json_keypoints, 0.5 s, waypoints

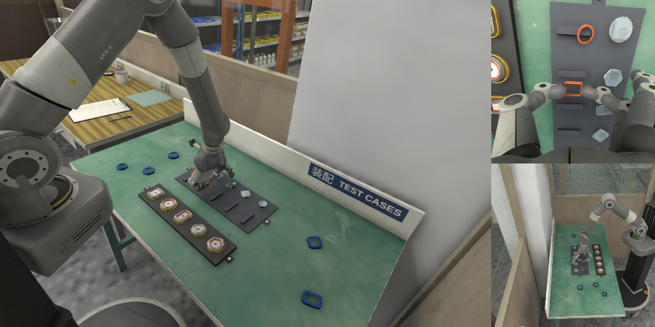R 514 -151 36, 9 17 -98, 92 -40 1, 25, tips 0 -25 158, 30 107 170, 0 23 160, -30 109 169. Base. Camera -180 -493 685, 78 22 -58, 31 -95 6
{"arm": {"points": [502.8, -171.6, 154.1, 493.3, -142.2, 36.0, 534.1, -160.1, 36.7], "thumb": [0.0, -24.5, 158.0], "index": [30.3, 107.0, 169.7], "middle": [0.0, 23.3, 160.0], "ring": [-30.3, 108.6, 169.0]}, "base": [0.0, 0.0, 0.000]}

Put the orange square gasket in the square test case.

{"arm": {"points": [439.6, -33.1, 177.6, 427.0, -26.5, 57.5, 454.4, -37.9, 57.6], "thumb": [0.0, -22.6, 157.1], "index": [30.3, 107.1, 169.6], "middle": [0.0, 20.3, 158.9], "ring": [-30.3, 108.2, 169.2]}, "base": [0.1, 0.0, 0.000]}
